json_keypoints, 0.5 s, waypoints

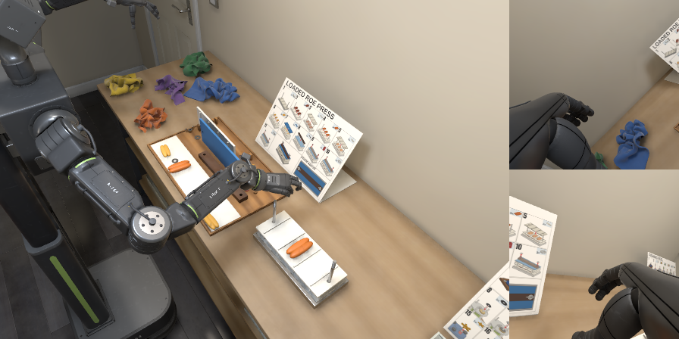R 602 -452 193, 48 6 -88, 70 -62 35, 49, tips 12 8 104, 20 70 105, 6 70 106, -8 34 55, -18 33 49. L 512 345 452, 20 -2 -98, -98 9 -20, 81, tips 13 10 103, 18 -89 104, 3 -90 105, -11 -90 102, -24 -88 86. Base. Camera 72 -1055 1082, 39 58 -71, 83 -55 0
{"right": {"points": [543.9, -459.1, 298.0, 577.4, -430.9, 181.1, 625.8, -473.9, 204.9], "thumb": [12.2, 8.4, 104.3], "index": [20.2, 69.9, 105.1], "middle": [5.5, 69.8, 105.5], "ring": [-8.0, 33.7, 55.3], "little": [-18.3, 33.1, 49.1]}, "left": {"points": [488.1, 348.1, 569.6, 462.5, 350.2, 442.1, 560.7, 340.7, 461.8], "thumb": [12.6, 10.3, 103.3], "index": [17.7, -89.0, 104.3], "middle": [3.3, -89.5, 105.2], "ring": [-10.5, -90.1, 102.1], "little": [-23.7, -87.9, 85.7]}, "base": [0.0, 0.0, 0.000]}

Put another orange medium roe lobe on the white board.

{"right": {"points": [538.2, -377.3, 292.6, 548.2, -366.1, 168.6, 612.4, -364.6, 193.1], "thumb": [12.3, 7.9, 104.3], "index": [20.2, 69.5, 105.1], "middle": [5.5, 70.0, 105.5], "ring": [-8.1, 33.4, 55.3], "little": [-17.2, 33.1, 49.9]}, "left": {"points": [488.3, 348.3, 569.8, 462.6, 350.3, 442.2, 560.8, 340.8, 462.0]}, "base": [-0.2, 0.0, 0.000]}
